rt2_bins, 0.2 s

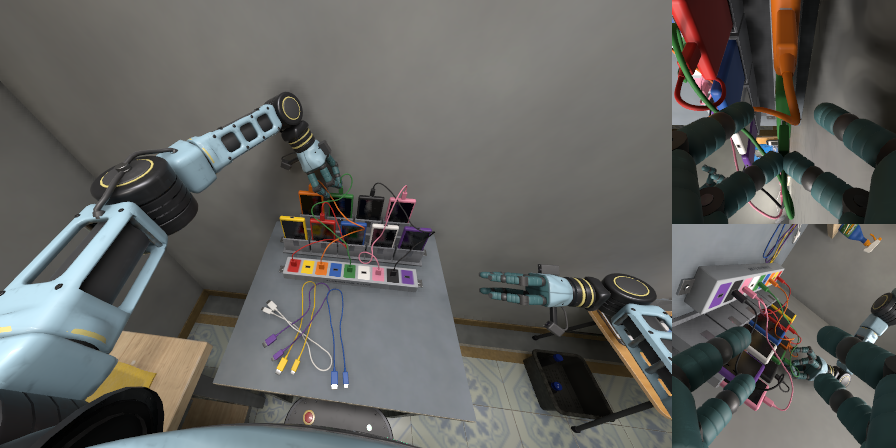R 409 -309 150, 9 97 -21, -58 22 78, 41, tips 19 -29 131, 19 29 131, -19 29 131, -19 -29 131. L 622 80 227, 0 -50 -87, 100 1 0, 38, tips 19 27 131, 19 -27 131, -19 -7 128, -19 7 128. Base. Camera 131 9 621, 66 8 -75, 13 -99 0

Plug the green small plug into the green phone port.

0 128 128 128 128 128 128 161 128 128 128 128 128 128 128 128 128 128 128 128 128 127 125 128 128 128 170 128 128 128 128 128 128 128 128 128 128 128 128 128 128 128
